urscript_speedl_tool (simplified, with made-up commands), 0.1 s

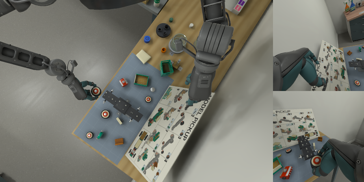R -202 932 158, 57 81 11, 19 0 -98, 28, tips 15 17 124, 15 75 125, 6 44 65, -10 42 57. L 180 634 105, 0 100 0, 1 0 100, 35, tips 15 -12 124, 15 -81 125, 7 -44 74, -10 -40 66. Base. Camera 1040, 1 99 17, 100 -1 0

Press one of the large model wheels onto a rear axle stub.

right: speedl(in_tool([0.109, -0.001, -0.067, -0.26, -0.42, -0.35]), a=5)
right: rq_move(220)
right: set_thumb([0.000, 0.000, 0.000])
right: set_index([-0.002, -0.006, -0.009])
right: set_middle([0.000, 0.010, -0.015])
right: set_ring([0.000, 0.010, -0.005])
left: speedl(in_tool([0.000, 0.000, 0.000, 0.00, 0.00, 0.00]), a=5)
left: rq_move(161)
left: set_thumb([0.000, 0.000, 0.000])
left: set_index([0.000, 0.000, 0.000])
left: set_middle([0.000, 0.000, 0.000])
left: set_ring([0.000, 0.000, 0.000])
set_base([0.000, 0.000, 0.00])
